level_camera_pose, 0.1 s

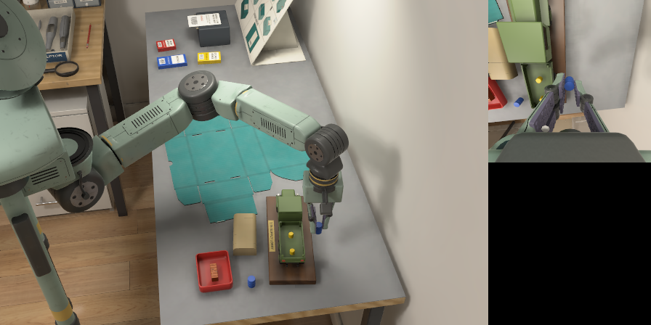R 158 1077 909, 1 100 0, 100 -1 0, 16. Base. Camera 1183, -1 69 72, 100 2 0
R539769477501600500600499500016 B500500500

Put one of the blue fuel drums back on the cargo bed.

R530762477500600500600500500011
